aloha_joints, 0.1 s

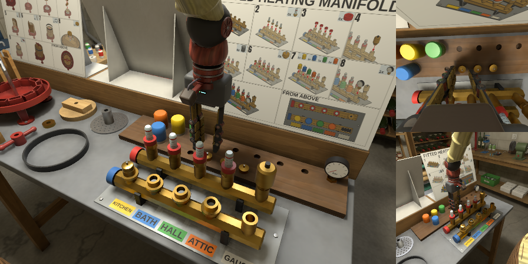R joints 25 27 37 82 0 34 -10, 569 -249 922, 0 0 -100, -27 -96 0, 35. Torso joints 325. Base. Camera 86 -332 1322, 78 17 -60, 21 -98 -2
[0.436, 0.465, 0.641, 1.431, 0.007, 0.601, -0.169, 0.26, 0.325, 0.000, 0.000, 0.000]

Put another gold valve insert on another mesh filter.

[0.436, 0.490, 0.648, 1.418, 0.008, 0.583, -0.169, 0.26, 0.325, 0.000, 0.000, 0.000]
